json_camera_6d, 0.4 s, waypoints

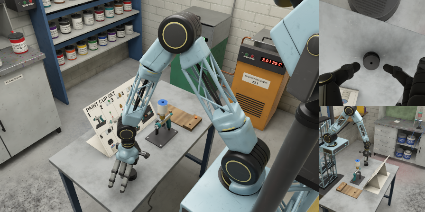R -141 307 1222, -2 78 62, -41 56 -72, 62, tips 0 -44 168, 30 125 157, 0 41 171, -30 124 157. Base. Camera 1064, 2 -78 -62
{"arm": {"position": [-0.141, 0.307, 1.222], "rotation": [0.911, 0.269, -0.311, -0.411, 0.563, -0.717], "gripper": 0.062, "thumb": [0.000, -0.044, 0.168], "index": [0.030, 0.125, 0.157], "middle": [0.000, 0.041, 0.171], "ring": [-0.030, 0.124, 0.157]}, "base": [0.000, 0.000, 0.000]}

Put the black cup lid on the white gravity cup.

{"arm": {"position": [-0.143, 0.334, 1.245], "rotation": [0.912, 0.275, -0.304, -0.410, 0.562, -0.719], "gripper": 0.062, "thumb": [0.000, -0.043, 0.168], "index": [0.030, 0.125, 0.157], "middle": [0.000, 0.041, 0.171], "ring": [-0.030, 0.124, 0.157]}, "base": [0.000, 0.000, 0.000]}
